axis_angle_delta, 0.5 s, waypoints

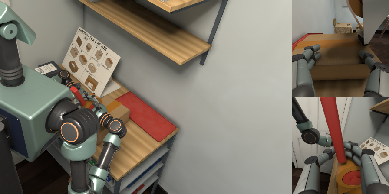R 344 -37 307, 24 97 -4, 94 -22 28, 16, tips 0 -17 145, 12 14 146, -12 17 146. L 485 11 119, -19 -94 -28, -97 22 -8, 99, tips 0 58 146, 12 -58 147, -12 -59 147. Base. Camera -374 -582 1178, 71 24 -67, 45 -88 16

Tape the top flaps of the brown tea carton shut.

right position: -6.4 1.1 -3.5; rotation: -0.19 -0.98 0.08 14.1; gripper: 0.0; thumb: 0.0 3.1 -1.7; index: 0.0 -2.2 -1.0; middle: 0.0 -3.2 -1.7
left position: -0.1 0.0 -0.8; rotation: 0.48 -0.80 0.35 1.1; gripper: 10.1; thumb: 0.0 0.2 0.0; index: 0.0 0.0 0.0; middle: 0.0 0.1 0.0
base: 0.0 0.0 0.0
